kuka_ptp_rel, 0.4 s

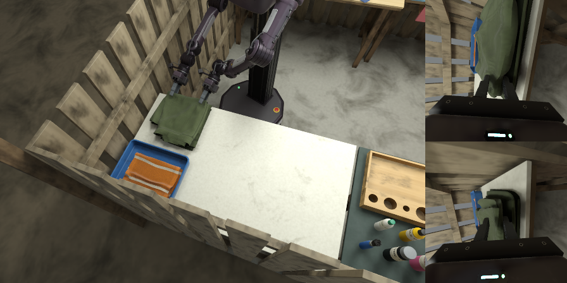R joints -11 3 -7 83 -4 -6 87, 548 -157 59, 89 18 -42, -40 -15 -91, 31. L joints 53 4 -136 71 41 -80 16, 490 8 60, 90 11 -41, -40 -15 -91, 29. Torso joints 880. Base. Camera 1010 674 1211, -29 -36 -89, -65 75 -9

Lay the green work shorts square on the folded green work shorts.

R: PTP_REL {A1 -2.52, A2 0.51, A3 0.59, A4 1.65, A5 -0.60, A6 1.84, A7 0.42}
L: PTP_REL {A1 -0.03, A2 -2.45, A3 -3.36, A4 -0.27, A5 1.88, A6 -3.14, A7 0.82}
L: GRIP(32.6)
